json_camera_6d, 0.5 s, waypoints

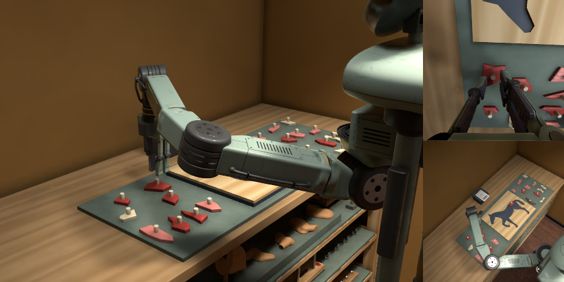R -149 69 1387, 1 94 34, 78 20 -59, 26. Base. Camera 617, 0 -94 -34
{"arm": {"position": [-0.149, 0.069, 1.387], "rotation": [0.625, -0.271, 0.733, 0.781, 0.201, -0.592], "gripper": 0.026}, "base": [0.000, 0.000, 0.000]}

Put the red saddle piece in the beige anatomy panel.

{"arm": {"position": [-0.151, 0.102, 1.397], "rotation": [0.631, -0.273, 0.727, 0.776, 0.204, -0.597], "gripper": 0.026}, "base": [0.000, 0.000, 0.000]}
